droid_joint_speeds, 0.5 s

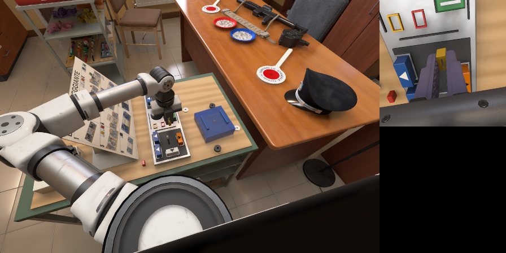R joints -53 93 99 118 91 80 -70, 664 -39 105, -1 0 -100, 8 -100 0, 11. Torso joints 614. Base. Camera 239 -18 674, 54 -15 -83, -26 -97 0

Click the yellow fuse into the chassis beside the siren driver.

[-0.11, -0.08, 0.13, -0.28, 0.08, -0.10, 0.51, 1.00, 0.000, 0.000, 0.000, 0.000]
